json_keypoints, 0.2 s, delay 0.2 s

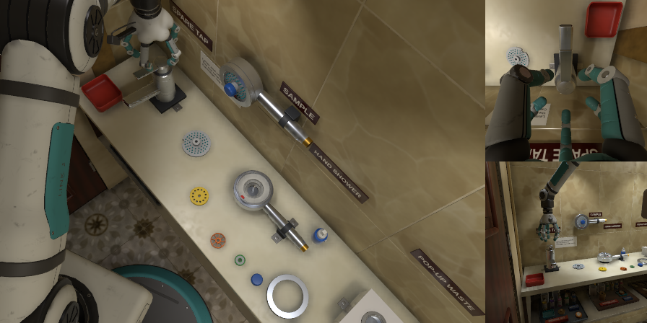R 685 194 213, 0 0 -100, 98 20 0, 74, tips 0 -45 147, 43 -14 147, 26 36 147, -26 36 147, -43 -14 147. Camera 140 -204 1073, 39 8 -92, 41 -91 10
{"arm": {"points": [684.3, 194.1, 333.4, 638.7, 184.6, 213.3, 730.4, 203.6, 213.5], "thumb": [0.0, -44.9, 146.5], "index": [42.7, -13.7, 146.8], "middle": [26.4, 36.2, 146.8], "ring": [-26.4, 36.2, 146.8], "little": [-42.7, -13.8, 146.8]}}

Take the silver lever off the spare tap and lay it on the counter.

{"arm": {"points": [694.7, 189.3, 280.7, 665.7, 183.3, 160.6, 724.4, 195.5, 160.8], "thumb": [0.0, -27.0, 146.5], "index": [24.9, -7.9, 146.9], "middle": [15.6, 21.8, 146.9], "ring": [-15.7, 21.2, 146.9], "little": [-25.4, -7.7, 146.9]}}
